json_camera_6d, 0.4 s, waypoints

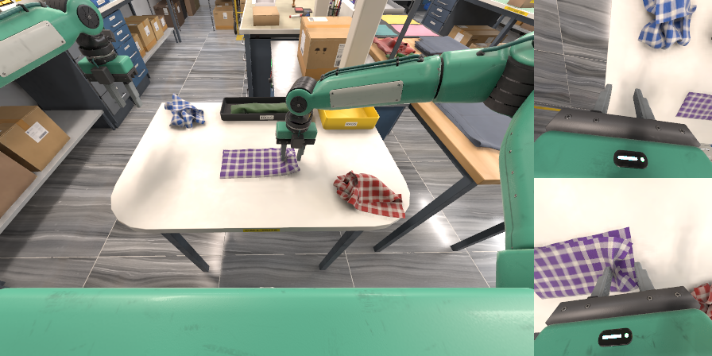R 78 -70 638, -5 61 79, 100 0 6, 42. L -414 -228 589, 0 61 79, 100 0 0, 41. Base. Head 0 52. Camera 488, 0 -61 -79
{"right": {"position": [0.078, -0.070, 0.638], "rotation": [-0.038, -0.789, 0.613, 0.998, -0.002, 0.059], "gripper": 0.042}, "left": {"position": [-0.414, -0.228, 0.589], "rotation": [0.002, -0.794, 0.608, 1.000, 0.002, 0.000], "gripper": 0.041}, "base": [0.000, 0.000, 0.000], "head": [-0.001, 0.908]}

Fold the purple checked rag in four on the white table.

{"right": {"position": [0.088, -0.080, 0.629], "rotation": [-0.037, -0.786, 0.617, 0.999, -0.054, -0.008], "gripper": 0.045}, "left": {"position": [-0.414, -0.228, 0.589], "rotation": [0.002, -0.794, 0.608, 1.000, 0.002, 0.000], "gripper": 0.041}, "base": [0.000, 0.000, -0.001], "head": [-0.013, 0.904]}
